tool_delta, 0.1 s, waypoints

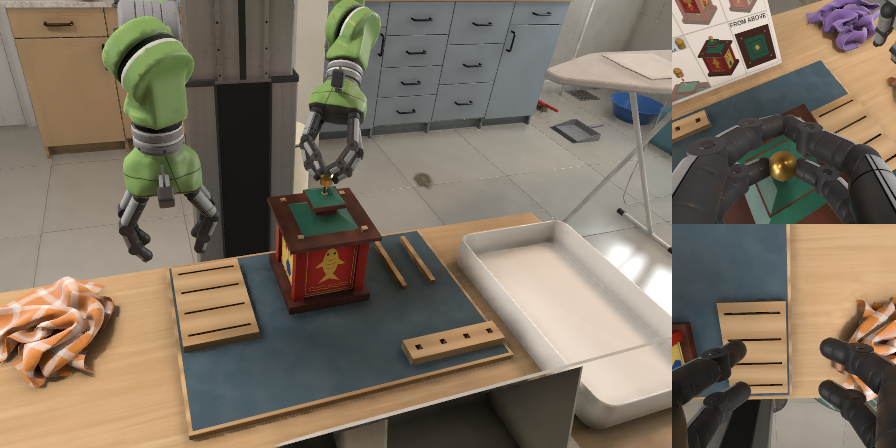R -191 466 579, 0 100 0, -94 0 -33, 54, tips 18 -35 147, 18 35 147, -18 35 147, -18 -35 147. L 19 424 729, -12 69 -71, -99 0 17, 0, tips 18 4 146, 18 -6 147, -18 -16 145, -18 14 145. Base. Camera 679, 5 59 81, 100 -8 0

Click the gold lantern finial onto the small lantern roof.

R500500500501500500501t500498500i500500500m500500500r500500500 L496501505500500500501t500477486i500534477m500532483r500469483 B500500500
